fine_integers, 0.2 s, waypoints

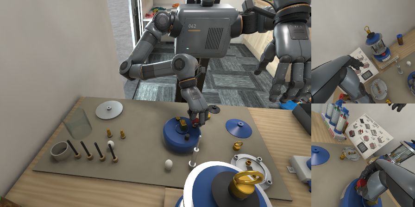R 531 -57 112, 4 2 -100, 90 44 5, 19, tips 17 29 123, 25 64 125, 6 65 124, -14 43 56. L 601 80 339, 0 0 -100, -100 0 0, 96, tips 17 13 122, 29 -106 123, 6 -107 125, -18 -107 121. Base. Camera 952 -176 562, -75 -7 -66, -8 100 -2
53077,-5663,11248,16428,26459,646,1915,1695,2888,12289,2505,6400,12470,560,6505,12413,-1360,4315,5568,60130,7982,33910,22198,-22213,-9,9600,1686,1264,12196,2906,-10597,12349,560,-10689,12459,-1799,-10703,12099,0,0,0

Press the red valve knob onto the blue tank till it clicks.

53009,-5740,10234,16360,26351,875,398,2195,6488,10688,2305,4300,11670,560,4606,11513,-1360,4315,5668,60105,7949,33930,22203,-22215,-8,9600,1685,1263,12196,2906,-10597,12349,560,-10689,12459,-1799,-10703,12099,-3,0,-5
